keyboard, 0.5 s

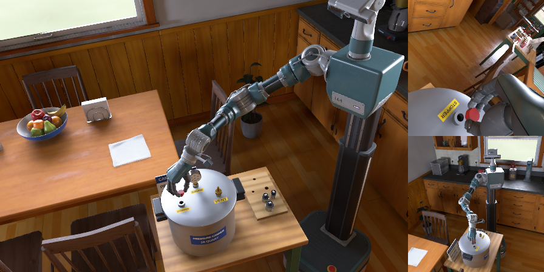R -186 1078 982, -2 100 -2, -86 -3 -51, 17, tips 15 28 124, 23 59 125, 6 61 125, -10 43 56, -22 42 51. Base. Camera 2089, -6 63 77, 100 9 0

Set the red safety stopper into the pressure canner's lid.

> a4 f1 s1 l1 x15 thumb -1 1 0
